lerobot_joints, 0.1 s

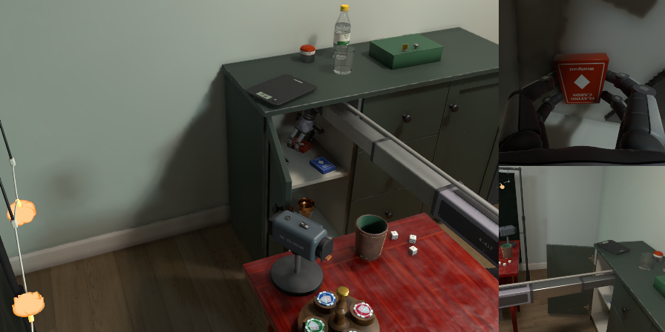R joints 68 290 310 6 -77 -114, 503 -1043 464, 19 -18 -97, 70 72 0, 61, tips 19 -38 146, 18 39 146, -18 39 146, -18 -38 146. Torso joints 371. Camera 822 876 1638, -4 -83 -56, -100 5 -1
{"j1.pos": 67.8, "j2.pos": 289.6, "j3.pos": 310.3, "j4.pos": 6.2, "j5.pos": -76.5, "j6.pos": -114.2, "grip.pos": 48, "thumb_x.pos": 18.6, "thumb_y.pos": -38.0, "thumb_z.pos": 146.4, "index_x.pos": 18.4, "index_y.pos": 38.8, "index_z.pos": 146.2, "middle_x.pos": -18.4, "middle_y.pos": 38.7, "middle_z.pos": 146.3, "ring_x.pos": -18.4, "ring_y.pos": -38.1, "ring_z.pos": 146.4, "t1.pos": 371.5}

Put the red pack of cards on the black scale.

{"j1.pos": 67.9, "j2.pos": 283.4, "j3.pos": 304.0, "j4.pos": 6.9, "j5.pos": -73.6, "j6.pos": -113.3, "grip.pos": 36, "thumb_x.pos": 18.5, "thumb_y.pos": -26.1, "thumb_z.pos": 144.4, "index_x.pos": 18.4, "index_y.pos": 20.7, "index_z.pos": 143.3, "middle_x.pos": -18.4, "middle_y.pos": 21.4, "middle_z.pos": 143.2, "ring_x.pos": -18.4, "ring_y.pos": -21.2, "ring_z.pos": 143.4, "t1.pos": 371.5}
